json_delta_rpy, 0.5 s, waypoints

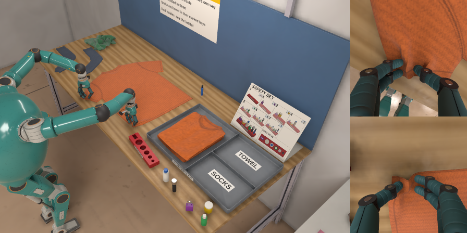R 625 -216 18, 0 1 -100, 1 100 1, 22, tips 0 -20 145, 12 19 147, -12 19 146. L 527 213 18, 0 1 -100, 53 -85 -1, 19, tips 0 18 145, 12 -18 146, -12 -18 146. Base. Camera -138 -1591 1488, 46 57 -68, 77 -64 -1

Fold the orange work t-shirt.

{"right": {"position": {"x": 0.0, "y": 6.2, "z": -2.9}, "rotation": {"roll": 0.1, "pitch": 0.2, "yaw": 0.0}, "grip": 0.00, "thumb": {"thumb_x": 0.0, "thumb_y": 19.0, "thumb_z": -7.8}, "index": {"index_x": 0.0, "index_y": -16.1, "index_z": -5.6}, "middle": {"middle_x": 0.0, "middle_y": -17.0, "middle_z": -5.4}}, "left": {"position": {"x": 2.7, "y": -4.3, "z": -2.8}, "rotation": {"roll": 0.0, "pitch": 0.1, "yaw": 0.0}, "grip": 0.00, "thumb": {"thumb_x": 0.0, "thumb_y": -18.8, "thumb_z": -7.0}, "index": {"index_x": 0.0, "index_y": 14.8, "index_z": -5.0}, "middle": {"middle_x": 0.0, "middle_y": 15.4, "middle_z": -5.0}}, "base": {"forward": 0.1, "left": -0.1, "turn_left": 0.0}}
